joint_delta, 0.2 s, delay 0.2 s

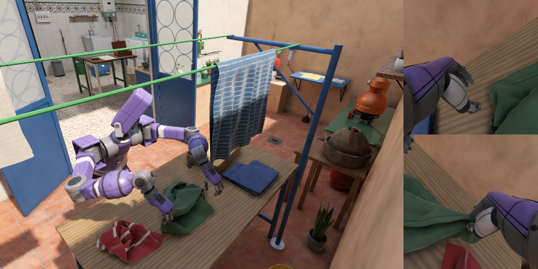R joints 132 38 -80 84 74 -72 32, 668 -139 133, 0 0 -100, 97 26 0, 0, tips 15 49 120, 21 59 126, 2 55 125, -12 51 122. L joints 129 35 -81 80 62 -76 49, 692 159 104, 0 0 -100, -100 -6 0, 45, tips 15 -17 124, 21 -76 125, 4 -77 125, -13 -78 122. Torso joints 260. Base. Camera 1250 -602 995, -56 66 -50, 75 66 4

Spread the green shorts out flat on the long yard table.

R500500500500500500501500t505527484i499473487m502488494r500501500 L476446495413504562432501t500500501m500500500r500499500
